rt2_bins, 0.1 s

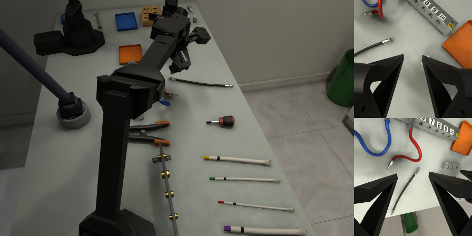R 348 19 129, -5 35 -94, -13 93 35, 54. L 371 194 98, -28 -33 -90, -55 82 -13, 32. Camera 151 -651 672, 20 62 -76, 95 -32 0

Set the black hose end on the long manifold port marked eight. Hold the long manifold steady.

0 118 120 130 126 116 149 46 129 121 127 128 126 110 133
